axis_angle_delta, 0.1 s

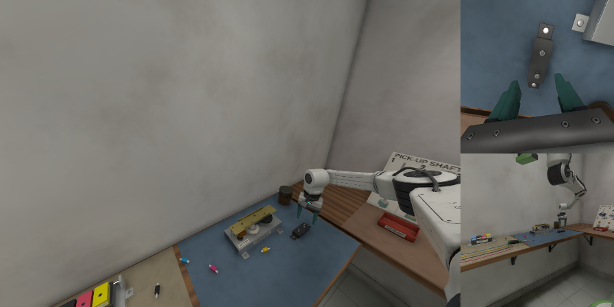R 501 -570 959, 0 0 -100, 100 -1 0, 58. Base. Camera 493 117 1531, 51 -78 -37, -84 -55 0

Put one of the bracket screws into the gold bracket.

position: -0.1 -0.1 -1.0; rotation: -0.65 0.20 0.74 0.3
base: 0.0 0.0 0.0
